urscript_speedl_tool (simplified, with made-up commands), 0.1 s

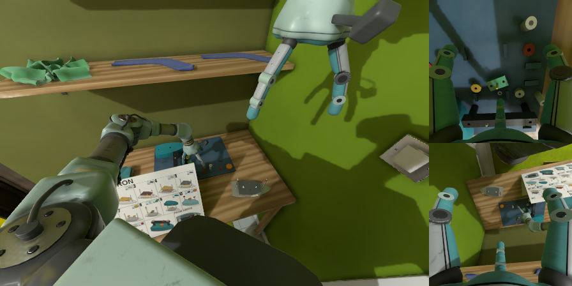R 131 127 251, 0 100 0, -91 0 42, 142, tips 0 -82 147, 71 41 147, -71 41 147. L -111 686 559, 19 98 3, 64 -10 -76, 142, tips 0 82 147, 71 -41 147, -71 -41 147. Base. Camera 746, 0 70 72, 100 0 0

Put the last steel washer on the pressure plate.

right: speedl(in_tool([0.000, 0.000, 0.000, 0.00, 0.00, 0.00]), a=5)
right: rq_move(0)
right: set_thumb([0.000, 0.000, 0.000])
right: set_index([0.000, 0.000, 0.000])
right: set_middle([0.000, 0.000, 0.000])
left: speedl(in_tool([-0.002, -0.001, 0.051, 0.00, 0.00, 0.00]), a=5)
left: rq_move(0)
left: set_thumb([0.000, 0.000, 0.000])
left: set_index([0.000, 0.000, 0.000])
left: set_middle([0.000, 0.000, 0.000])
set_base([0.000, 0.000, 0.00])
